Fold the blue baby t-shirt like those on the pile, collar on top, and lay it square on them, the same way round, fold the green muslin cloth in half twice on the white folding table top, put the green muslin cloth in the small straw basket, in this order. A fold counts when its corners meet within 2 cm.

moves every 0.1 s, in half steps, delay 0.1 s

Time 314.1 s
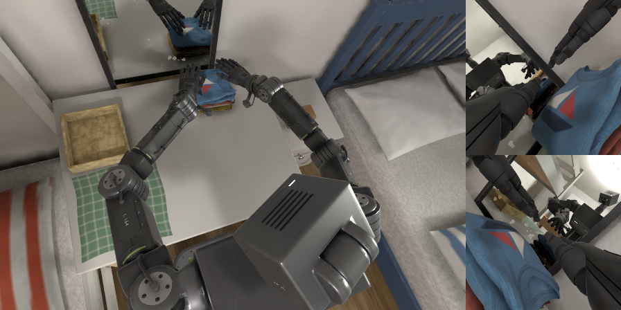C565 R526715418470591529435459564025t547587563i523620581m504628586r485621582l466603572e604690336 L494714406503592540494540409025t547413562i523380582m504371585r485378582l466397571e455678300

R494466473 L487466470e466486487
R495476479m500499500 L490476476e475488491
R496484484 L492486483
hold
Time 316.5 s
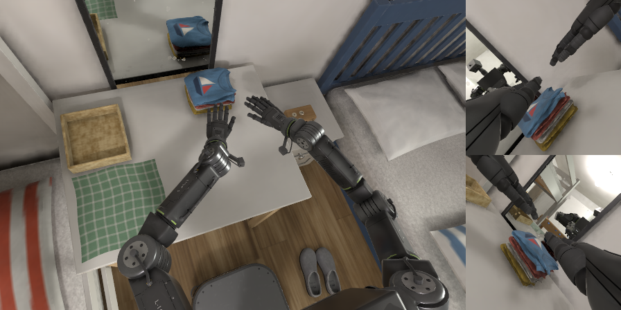C565 R552708374471591529435459564025t547587563i523620582m504628585r485621582l466603572e633690295 L518707361504592540493540409025t547413562i523380582m504371585r485378582l466397571e475676258

hold
hold
hold
hold
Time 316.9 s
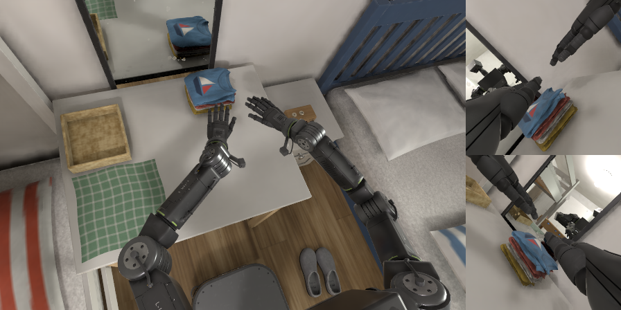C565 R552708373471591529435459564025t547587563i523620582m504628585r485621582l466603572e633690295 L519707361503592540493540409025t547413562i523380582m504371585r485378582l466397571e475676258

hold
hold
hold
R493502489500498500500 L493494495
R485506479500496500500 L484488491500498500500
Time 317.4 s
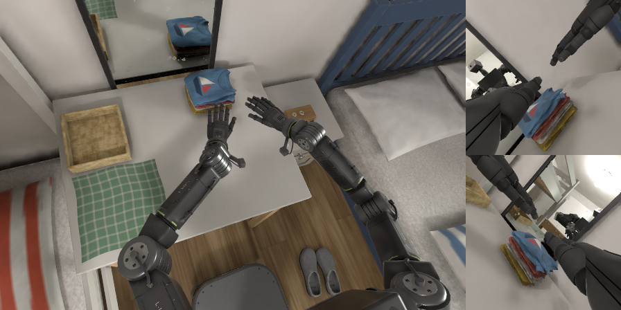C565 R552708373471591529435459564025t547587563i523620582m504628585r485621582l466603572e633690295 L519707361503592540493540409025t547413562i523380582m504371585r485378582l466397571e475676258

R474512465500494498500 L472478486498496500500
R465518453498492498500 L463472482496494501500
R454524441497488497500 L452464478496494501500
R444528433497486497500 L445460474496494501500
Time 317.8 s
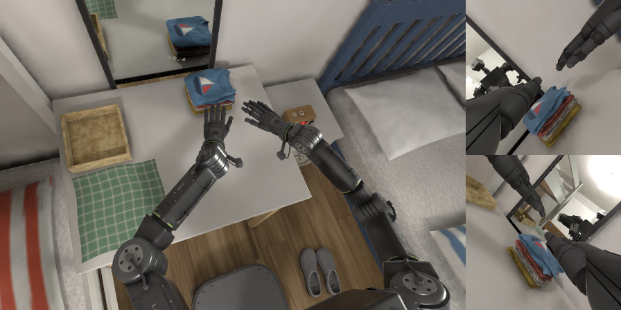C565 R549710369470591527433460562025t547587563i523620582m504628585r485621582l466603572e633692294 L515704359502592539495539408025t547413562i523380582m504371585r485378582l466397571e472674256

R438530426497484497500 L442460472494492501500
R434530425498484498500 L440462472494492499500
R434528425498486498500 L445464475494492499500
R430528426500484498500 L450468479494494499500
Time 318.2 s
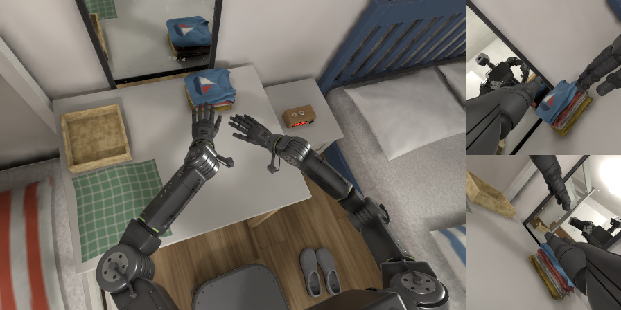C565 R539715357470592524427462557025t547587563i523620582m504628585r485621582l466603572e630695291 L506698355500593537499537407025t547413562i523380582m504371585r485378582l466397571e465671253

R428526428500484498500 L452472480494494501500e472474486
R426524428500484500500 L455476482494494501500
R424520429500484500500 L457478483494494501500
R425520431500482500500 L461482482494494499500
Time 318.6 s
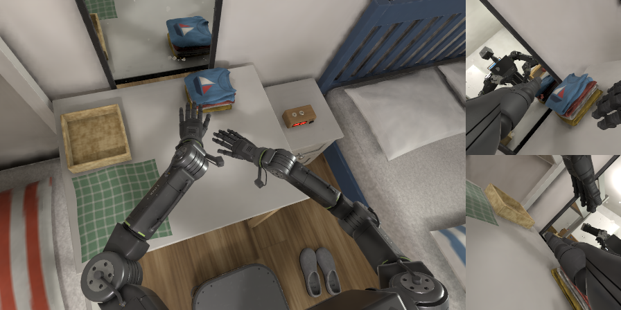C565 R527720345469593520422463551025t547587563i523620582m504628585r485621582l466603572e623700289 L497693352499594534502534406025t547413562i523380582m504371585r485378582l466397571e460667250

R423518431500482500500 L462482484494494499500
R421516434500482500500 L464482486494494499500
R419514434500482502500 L464484486494494499500
R420514436500482502500 L466484487494494499500
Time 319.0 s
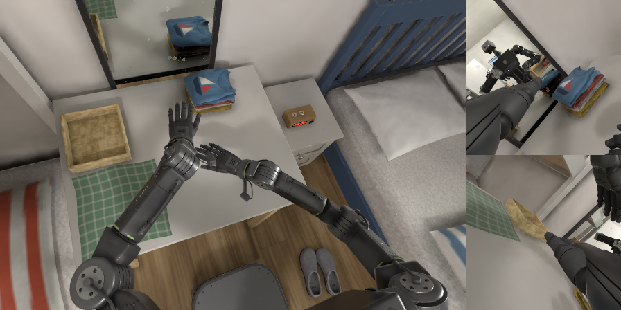C565 R514723334467593517417463542025t547587563i523620582m504628585r485621582l466603572e615702286 L491690349498595530506530405025t547413562i523380582m504371585r485378582l466397571e457665247

R422516436500482500500 L470486486496494499500
R422518436500484500500 L472488486496494501500
R422520436500488500500 L475490487496496501500
R421522434500490502500 L477492489
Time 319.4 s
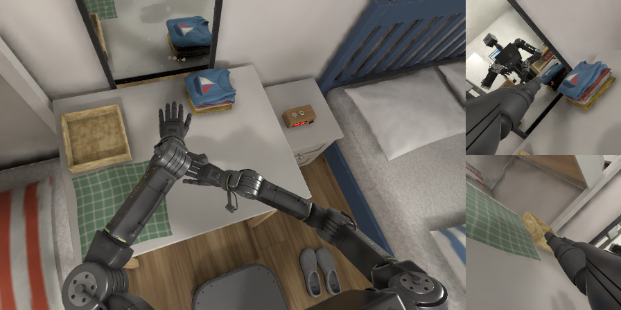C565 R501726323466593514413463534025t547587563i523620582m504628585r485621582l466603572e606703285 L485688347498596527509528404025t547413562i523380582m504371585r485378582l466397571e455663245

R424526435 L477494491498498500500
R424530435 L479496490
R426536437e435502466 L484496491
R433542439e441494476 L486498493
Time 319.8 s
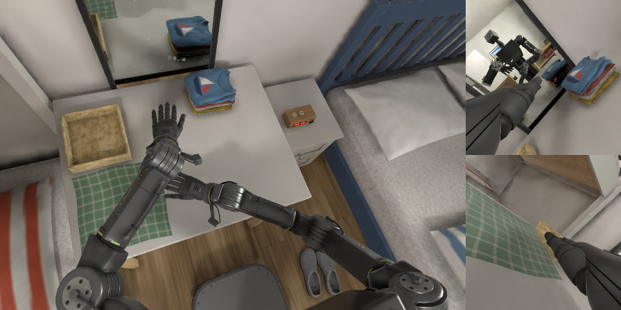C565 R487731312465593512412462530025t547587563i523620582m504628585r485621582l466603572e595705279 L481688345497597526510526404025t547413562i523380582m504371585r485378582l466397571e453662243

R451550454500500500500e457488491 L490498494
R471554472e471488500
R489550486e485490505
R499540494e491494506
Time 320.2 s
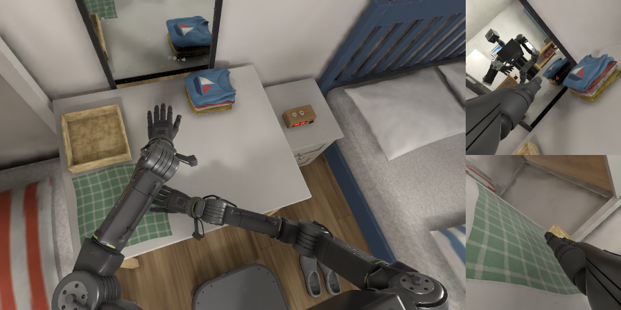C565 R477739304465593512412463530025t547587563i523620582m504628585r485621582l466603572e587704276 L478687344497597526511526404025t547413562i523380582m504371585r485378582l466397571e452662242

R502524498
hold
hold
hold
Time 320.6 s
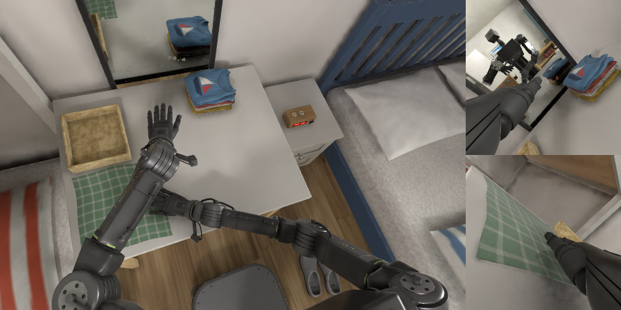C565 R477745303465593512412463530025t547587563i523620582m504628585r485621582l466603572e586703277 L478687344497597526510526404025t547413562i523380582m504371585r485378582l466397571e452662242

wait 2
R504500501 L504498499
L506498499
R504500501
hold
R504498499
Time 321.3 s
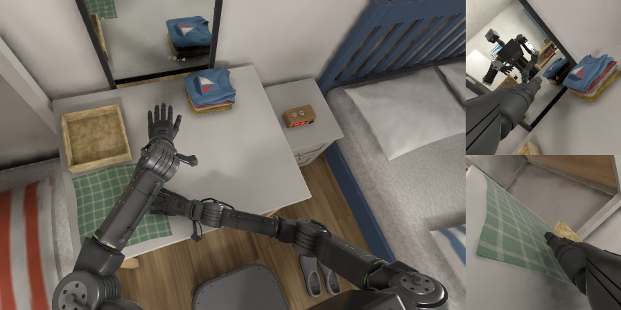C565 R477745304465593512412463530025t547587563i523620582m504628585r485621582l466603572e586703277 L479687344497597526511526404025t547413562i523380582m504371585r485378582l466397571e452662242

hold
L502498500
hold
R502500500
R502502500
R502504498
R503504497
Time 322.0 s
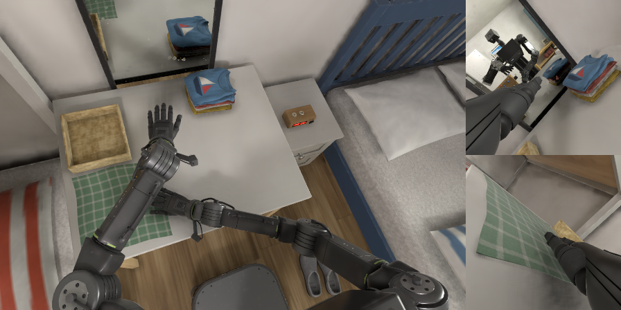C565 R477745304465593512412463530025t547587563i523620582m504628585r485621582l466603572e586703277 L479687345497597526511526404025t547413562i523380582m504371585r485378582l466397571e452662242

R503504497
R504504499
R504504499
R502504500
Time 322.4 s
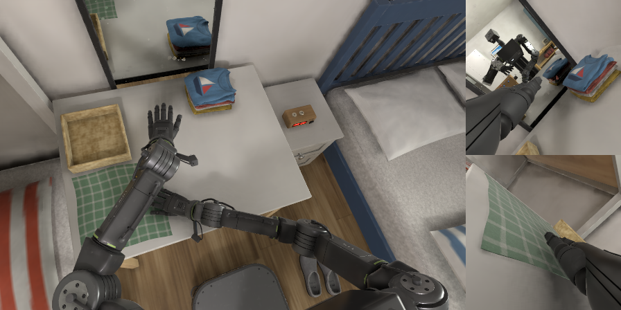C565 R477746304465593512412463530025t547587563i523620582m504628585r485621582l466603572e586704277 L479687345497597526511526404025t547413562i523380582m504371585r485378582l466397571e452662242

R502504498
R502504498
hold
hold
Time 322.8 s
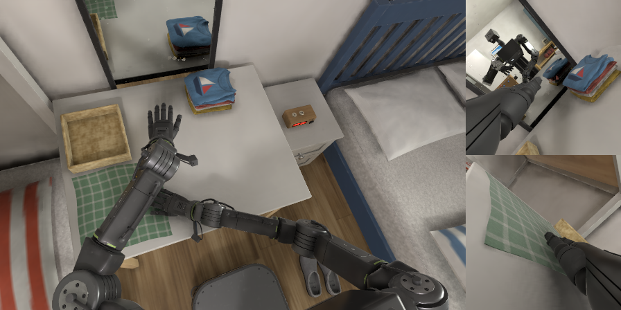C565 R477747303465593512412463530025t547587563i523620582m504628585r485621582l466603572e586704276 L479687345497597526511526404025t547413562i523380582m504371585r485378582l466397571e452662242

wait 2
R504500499
R504504499
R504506499
hold
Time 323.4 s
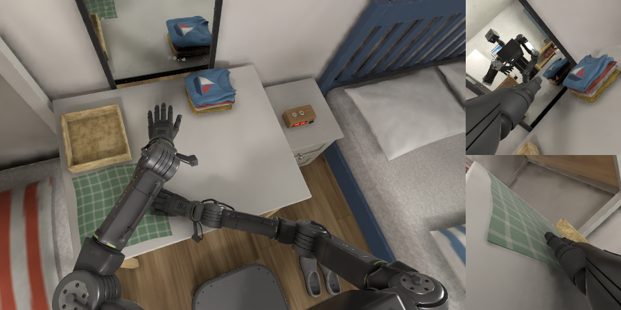C565 R478748304465593512412463530025t547587563i523620582m504628585r485621582l466603572e586704276 L479687345497597526511526404025t547413562i523380582m504371585r485378582l466397571e452662242

R502504498
R504504499
R508502500m500500501
R517500502r501500500
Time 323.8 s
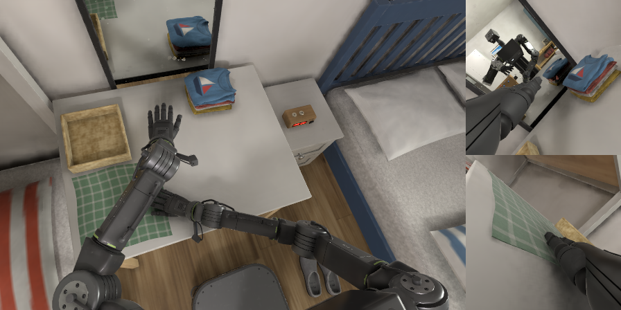C565 R478749303464593512412462530025t547587563i523621581m504629584r485622582l466603572e586704276 L479687345497597526510526404025t547413562i523380582m504371585r485378582l466397571e452662242

R526500506i499499501m500499502
R537500510
R546500514
R555500516m499498502
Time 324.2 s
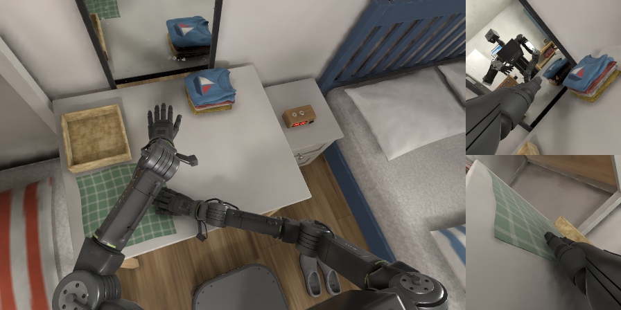C565 R482749305464593512412462530026t547587563i522621581m504630585r486622581l466603572e589705277 L479687345497597526511526404025t547413562i523380582m504371585r485378582l466397571e452662242

R559500517m499498503
R561500517i500499501
R561500517
R562500519m500497503
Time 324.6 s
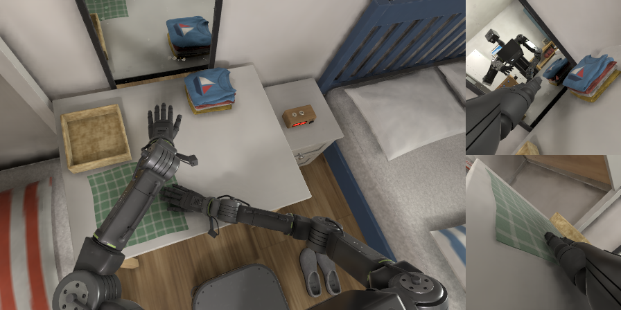C565 R491749308464593512412462530025t547587563i522621581m504630585r486622582l466603572e598706279 L479687345497597526510526404025t547413562i523380582m504371585r485378582l466397571e452662242

R562500519
R562500519m500497502
R562500519
R562500519
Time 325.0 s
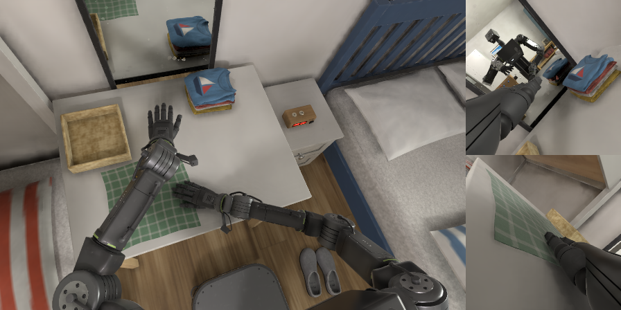C565 R501748311464593512412462530025t547587563i522620581m504629585r486622582l466603572e608706282 L479687345497597526510526404025t547413562i523380582m504371585r485378582l466397571e452662242

R562500519
R561500517
R561500517m499498503
R561498517
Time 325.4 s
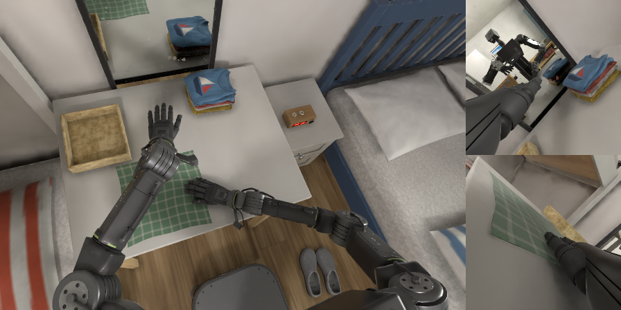C565 R511748315464593512412462530025t547587563i522620582m504628585r486622582l466603572e617704284 L479687345497597526510526404025t547413562i523380582m504371585r485378582l466397571e452662242

R561498517
R562500519i500501500
R561500517
R562500519m500498502
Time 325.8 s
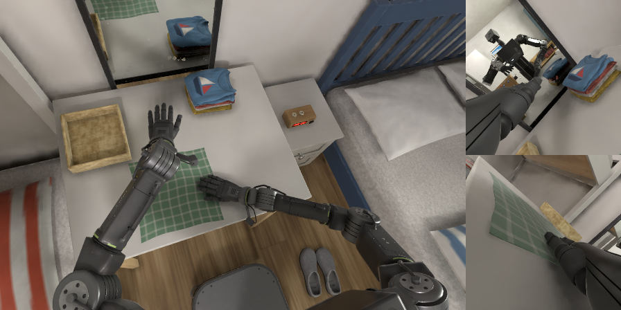C565 R521748318464593512412462530025t547587563i522621581m503629586r486622582l466603572e626701286 L479687345497597526510526404025t547413562i523380582m504371585r485378582l466397571e452662242

R559498517
R560498519i500500499
R559500517i500499500m500499502
R559500517
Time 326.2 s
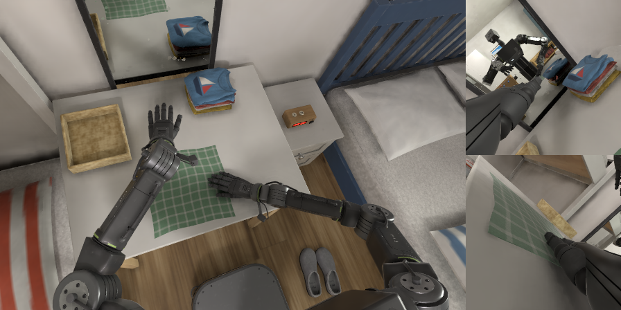C565 R531748321464593512412462530025t547587563i522621581m504628586r486622582l466603572e635697287 L479687345497597526510526404025t547413562i523380582m504371585r485378582l466397571e452662242

R559498517
R559498517m500498502
R559498517i500501500m500498501
R559500517m500499500
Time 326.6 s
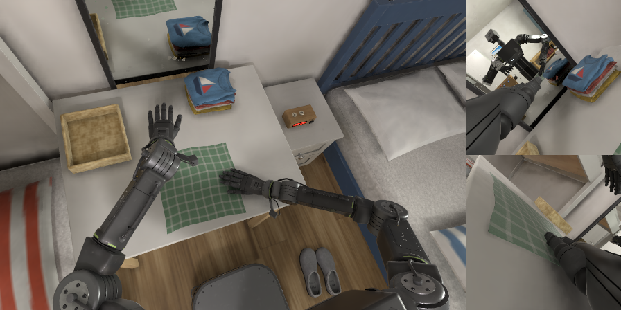C565 R541748325464593512412462530025t547587563i522620581m504629586r486622582l466603572e642692289 L479687345497597526510526404025t547413562i523380582m504371585r485378582l466397571e452662242

R559500517
R559498517
R555498514
R546500512m499500500
